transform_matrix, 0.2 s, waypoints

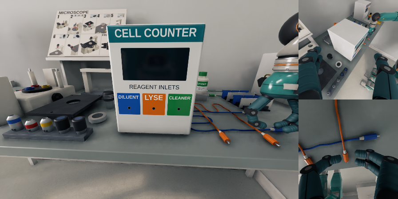R 449 -305 28, -8 0 -100, -12 -99 1, 29, tips 0 -24 130, 12 22 131, -12 22 131. L 411 220 381, 46 -67 -58, -82 -57 0, 126, tips 0 75 145, 12 -74 147, -12 -74 147. Base. Camera 192 4 197, 94 5 -33, 5 -100 0
right matrix: 0.989 -0.124 -0.076 0.449 -0.125 -0.992 0.003 -0.305 -0.075 0.007 -0.997 0.028; gripper: 0.029; thumb: 0.000 -0.024 0.130; index: 0.012 0.022 0.131; middle: -0.012 0.022 0.131
left matrix: 0.329 -0.824 0.462 0.411 -0.480 -0.567 -0.670 0.220 0.813 -0.001 -0.582 0.381; gripper: 0.126; thumb: 0.000 0.075 0.145; index: 0.012 -0.074 0.147; middle: -0.012 -0.074 0.147
base: 0.000 0.000 0.000

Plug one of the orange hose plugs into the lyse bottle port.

right matrix: 0.996 -0.062 -0.067 0.444 -0.063 -0.998 -0.002 -0.297 -0.067 0.006 -0.998 0.018; thumb: 0.000 -0.024 0.129
left matrix: 0.334 -0.821 0.464 0.411 -0.480 -0.571 -0.665 0.220 0.811 -0.001 -0.585 0.381
base: 0.000 0.001 0.000
